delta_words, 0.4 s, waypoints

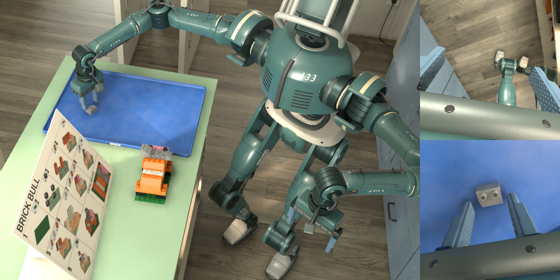R -331 1287 1333, 0 100 1, -60 1 -80, 43. L 342 1115 717, 0 100 0, -75 0 67, 110. Base. Camera 1335, 6 74 68, 100 -8 0

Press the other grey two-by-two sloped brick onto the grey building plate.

R right 1 down 13 near 2 L right 0 B500500500
